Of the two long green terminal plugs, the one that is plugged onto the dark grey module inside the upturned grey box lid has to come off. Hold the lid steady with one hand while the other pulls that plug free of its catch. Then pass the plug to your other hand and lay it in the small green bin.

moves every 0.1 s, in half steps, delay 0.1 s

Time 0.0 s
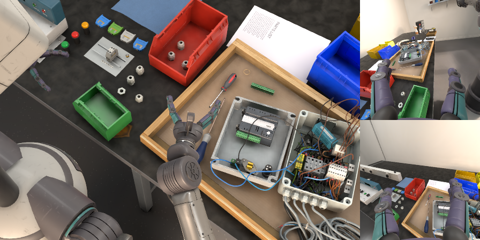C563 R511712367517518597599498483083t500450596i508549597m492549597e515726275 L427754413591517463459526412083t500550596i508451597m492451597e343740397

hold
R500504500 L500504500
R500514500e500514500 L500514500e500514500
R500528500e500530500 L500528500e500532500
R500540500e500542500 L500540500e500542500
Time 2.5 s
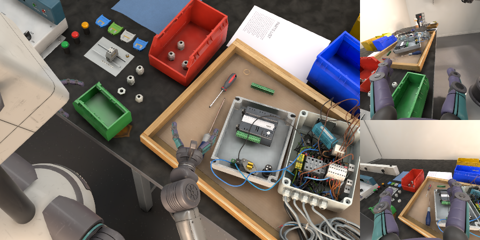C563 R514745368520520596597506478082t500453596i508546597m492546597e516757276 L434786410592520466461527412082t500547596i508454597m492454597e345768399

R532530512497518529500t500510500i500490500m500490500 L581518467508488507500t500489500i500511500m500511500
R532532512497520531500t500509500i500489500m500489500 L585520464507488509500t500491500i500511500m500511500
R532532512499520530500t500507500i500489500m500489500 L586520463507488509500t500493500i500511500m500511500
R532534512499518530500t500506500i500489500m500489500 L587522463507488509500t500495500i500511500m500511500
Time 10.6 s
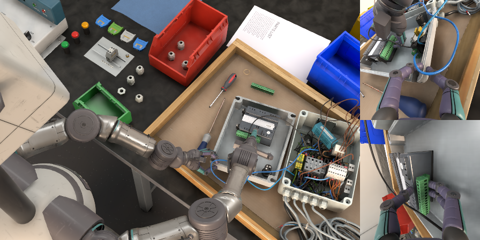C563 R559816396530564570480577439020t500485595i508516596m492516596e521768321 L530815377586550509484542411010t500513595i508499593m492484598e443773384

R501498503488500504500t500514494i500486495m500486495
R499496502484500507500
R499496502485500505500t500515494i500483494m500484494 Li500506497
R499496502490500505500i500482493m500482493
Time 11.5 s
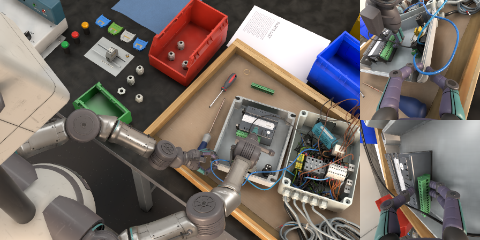C563 R559815397527573563477568431019t500487594i508517597m492517597e520768325 L530815377586550509484542411010t500513595i508499593m492484598e443773384

R500496500490502503500t500519491i500477489m500477489
R500500500490500505500t500518490i500486494m500485494 Lt500482491i500508496m500522491
Rt500514494i500492498m500488496
R498502499t500513494 Lt500483492i500507497m500521492
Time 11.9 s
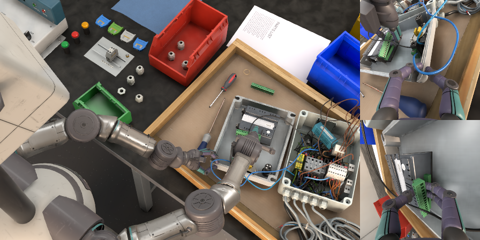C563 R560814397526576560475565428007t500491593i508508594m492511595e519767326 L530815377586550509484542411010t500512595i508499594m492484598e443773384

R498502499497500501500
Rt500511495i500493497m500489495
Rt500508497i500495498m500492497
R498502499500500500500t500511495i500493497m500489495
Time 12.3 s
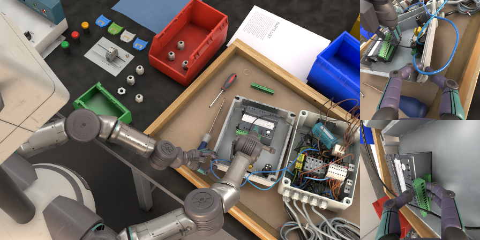C563 R560814397526576559475564428008t500491593i508509596m492511596e519767327 L530815377586550509484542411010t500512595i508499594m492484598e443773384

R498500499503500499500t500512494i500491496m500488494
R498500499503500499500t500513494
R498498499503500499500m500487494
R498496499504500500500
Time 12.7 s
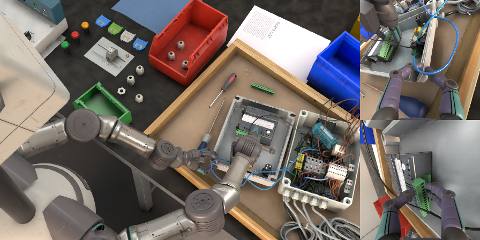C563 R559814397526575560476566428008t500491593i508509595m492511596e519767326 L530815377586550509485542411010t500512595i508499594m492484598e443773384

R499496497504500500500
R499496497503500499500
hold
hold
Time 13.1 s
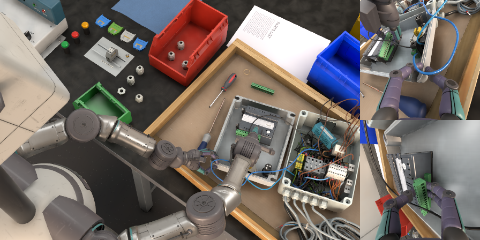C563 R559814397527574562476568430007t500492593i508509596m492511596e520767325 L530815377586550509485542411010t500512595i508499594m492484598e443773384

R500496500i500490496m500486493
R498494499m500485493
R499492497
R498494495503500499500
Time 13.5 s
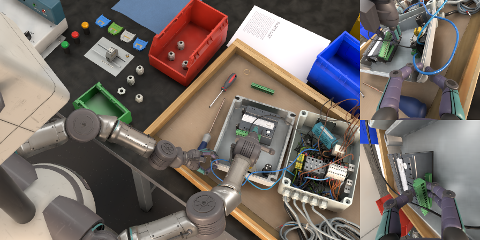C563 R559813397527573562476568430007t500492593i508509596m492512596e520766324 L530815377586550509485542411010t500512595i508499594m492484598e443773384

R498496493
R500498494503500499500t500514493i500488495m500484492
hold
hold
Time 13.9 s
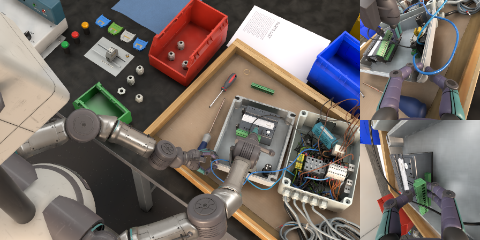C563 R559813396528572563477569432007t500492594i508509596m492511596e520766323 L530815377586550509484542411010t500512595i508499594m492484598e443773384

hold
R507500494 Lt500486493i500505497m500519492
R515500489 Lt500496498i500494501m500508496
R526500484 Lt500508501i500482503m500496499
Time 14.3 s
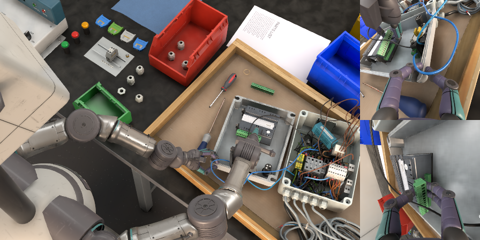C563 R560813395528572564477569432007t500492594i508509596m492510596e521766322 L530815377586550509485542411010t500512595i508499594m492484598e443773384

R534498485 Lt500512501i500478503m500492499
R536496484 Lt500513501i500478502m500492499
R534494485 L496498500t500509500i500482500m500492499
R526480489 L475492497t500503500i500491500m500497499
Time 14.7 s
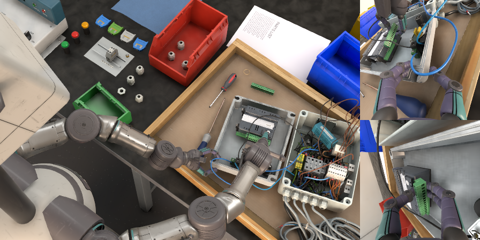C563 R567812392528572564477569432006t500492594i508509596m492510596e520769323 L530815377586550509485542411032t500522596i508481597m492478597e443774384

R516464493503500499500 L453482494i500499500
R503446497 L437468497i500503500m500501500
R494438500503500499500 L429456500
R474436505503500499500 L432438508e454456553
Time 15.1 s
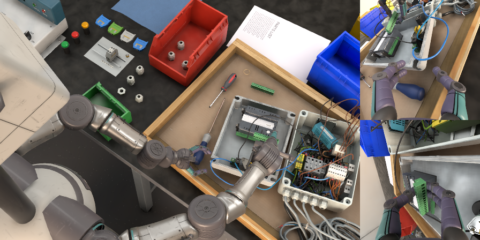C563 R571805390528571565478570432006t500492594i508509596m492510596e520767323 L521811376586550509485542411040t500525596i508473597m492475596e437769394

R453442510 L440428515e450446545
R434458511501498503500 L444432528497502501500
R424476509499496508500 L448444535494502504500
R419486509499494508500 L456460535484504509500
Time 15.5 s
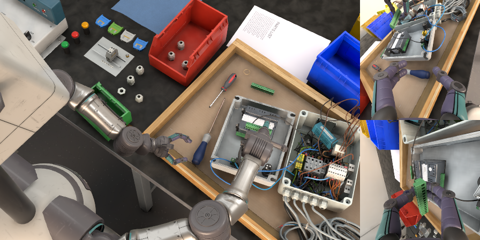C563 R561793392528570566478571433006t500492594i508509596m492510596e521758316 L508797380586550509484542411039t500525596i508475596m492475597e426758404

R416490512498494506500 L467474530475506514500
R416490512498496506500 L469482531470506516500
R418490511498496506500 L467482534470506516500e462450498
R425490509498496506500 L469480535473504513500e463466503
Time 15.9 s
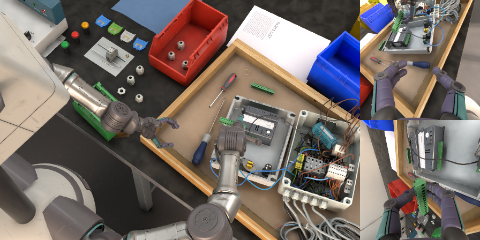C563 R543791395522572566477569431006t500492594i508509596m492510596e520751313 L499790387581559496478525406039t500525596i508475596m492475597e415747408

R434492511498498506500 L470480533475502509500e460504519
R434492511498498506500 L466482536474504511500e455538534
R425490511500496506500 L463482539473508515500
R418490511500494506500 L461482540471508514500
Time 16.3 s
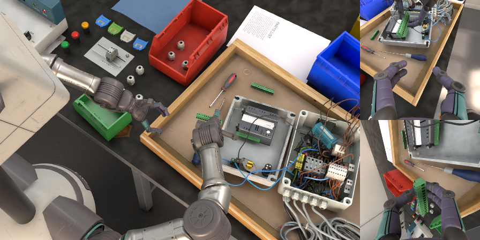C563 R527789397517574565476567430006t500492594i508509596m492510596e519747314 L492786395575564482474503403039t500525596i508475596m492475597e406746411

R418490511498496506500 L461482540471508514500
R420490512498496506500 L464482537473506513500
R425490511498496506500 L469484531479506511500
R434490509498496506500 L475488525481504510500
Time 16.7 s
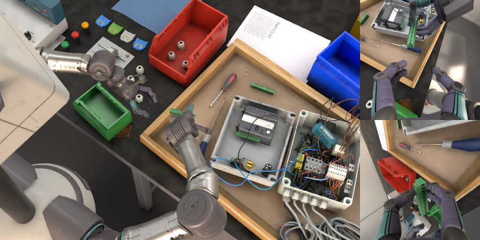C563 R509787400512575565475565428006t500492594i508509596m492510596e516742319 L483782404567565464470480407039t500525596i508475596m492475597e399755416

R446492507 L482490519486502508500
R457494505499498504500 L489494511492502503500
R466496504 L494496504
R478498502
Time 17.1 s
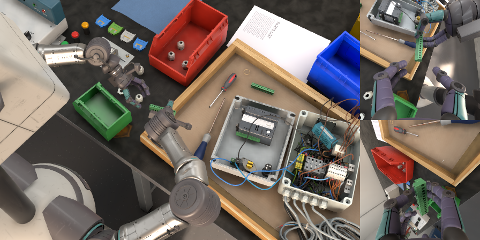C563 R497785401508577564475563427006t500492594i508509596m492510596e512739323 L479780408562564455469468411039t500525596i508475596m492475597e398757416

R491498501
hold
hold
L509508495t500499500i500501500m500501500
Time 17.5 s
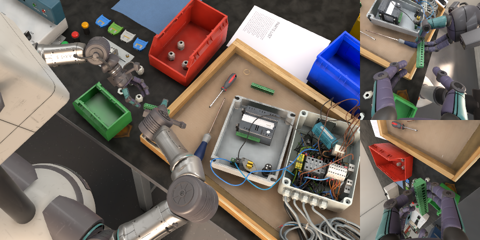C563 R494785402508577564475563427006t500492594i508509596m492510596e511738325 L479780408562564455469468411039t500525596i508475596m492475597e398757416

L518516488t500495500i500505500m500505500
L520518486t500492500i500508500m500508500
L516516487499500502500t500489500i500511500m500511500
R498500499 L512510492t500488500i500512500m500512500
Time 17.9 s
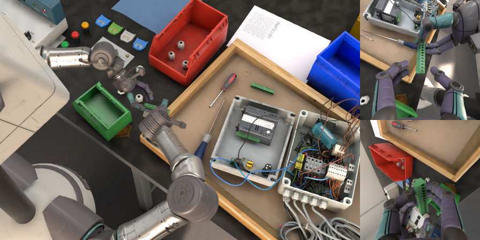C563 R494785402508577564475563427006t500492594i508509596m492510596e511738325 L482783406562564455469468411029t500520596i508480597m492480597e400758416

L509506495t500496500i500503500m500503500
L503504497t500491497i500506498m500507498
Lt500498500i500501500m500502500
Lt500497500i500504500m500504500
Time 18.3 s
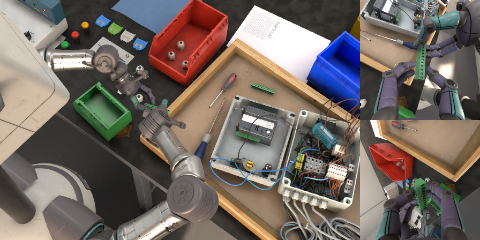C563 R494785402508577564475563427006t500492594i508509596m492510596e511738325 L484784405562565455469468411012t500511595i508488596m492488596e402759416

Lt500502501i500503501m500499501
Lt500496499i500501500m500502499
Lt500488494i500506497m500508496
Lt500481489i500512494m500514493
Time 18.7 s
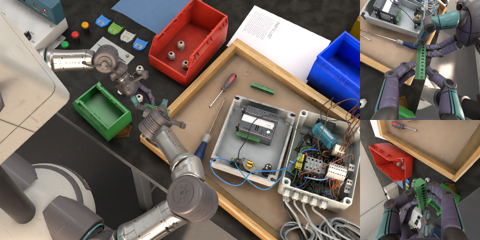C563 R494785402508577564475563427006t500492594i508509596m492510596e511738325 L484784405562565455469468411011t500511596i508489597m492489597e402759416

Lt500481489i500513494m500515494
Rt500511495i500492497m500488495 Lm500515494
Rt500504499i500497499m500496499 Lt500483491m500516493
Rt500499500i500501500m500501500 Li500512495
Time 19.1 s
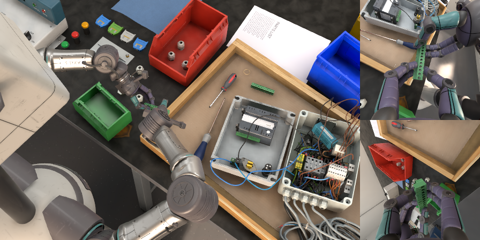C563 R494785402507577563475563427006t500492594i508509596m492510595e511738325 L484784405562565455469468411007t500508595i508491596m492489597e402759416

hold
Rt500499500i500501500m500501500
Ri500501500m500501500
Rt500497500i500503500m500503500
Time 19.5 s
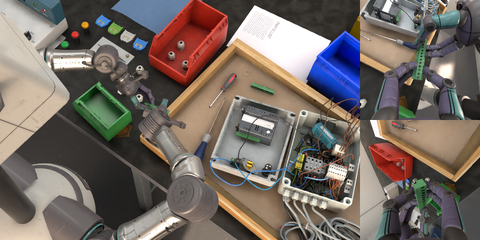C563 R494785402508577564475563427010t500490595i508510596m492512596e511738325 L484785405562565455469468411007t500508595i508490596m492489597e402759416

Rt500492500i500507500m500507500
Rt500490501i500509501m500508501
Rt500491501
Ri500505501 Lt500485492i500513494m500517492
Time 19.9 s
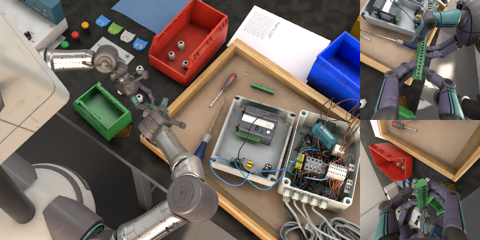C563 R494785402508577564475563427024t500483595i508517596m492518596e511738325 L484785405562565455469468411007t500508595i508490596m492489597e402759416

Ri500503500m500502500
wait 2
R501496496
R508484484
R519472469
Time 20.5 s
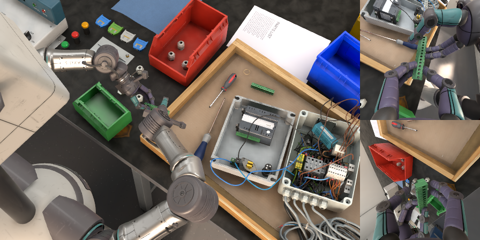C563 R494785402508577564475563427031t500479596i508521597m492521597e511738324 L484785405562565455469468411007t500508595i508490596m492489597e402759416

R530468451
R539468438502502501500
R545482429505510498500
R549496425506518496500 L496500500
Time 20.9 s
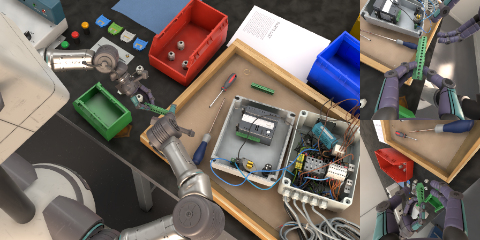C563 R500778391508576564474564427031t500479596i508521597m492521597e515737312 L484785405562565455469468411007t500508595i508490596m492489597e402759416

R549502425506520496500 L480510507496498505500
R545504429506518496500 L461522517491496512500
R539504440504514495500 L445532526490494515500
R532502450503512497500 L432538531486492518500
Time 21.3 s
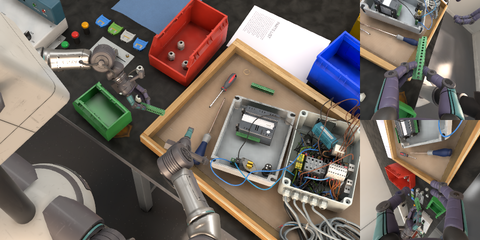C563 R511778375519573566467568435031t500479596i508521597m492521597e518744293 L479787407560566454472463411007t500508595i508490596m492489597e399760417

R525502463503510497500 L425540533484490519500
R517500474 L422544534483490521500
R507500488501504498500 L424544535485492522500
R503500497500502500500 L429540532486492520500m500518491
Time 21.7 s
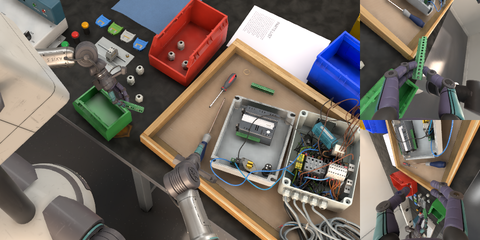C563 R517778366525571566464570439031t500479596i508521597m492521597e518751284 L463796414553569450484450415007t500508595i508490596m492489597e388763418

L438534527487494516500
L448528523490494515500
L463522518493496512500
L474514511495498507500
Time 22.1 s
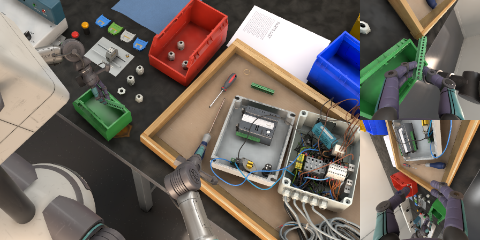C563 R517779366525571566463570439031t500479596i508521597m492521597e518751283 L449804420546570446496441420007t500508595i508491596m492489597e381766417

L487506506497498503500
hold
L500500500
hold
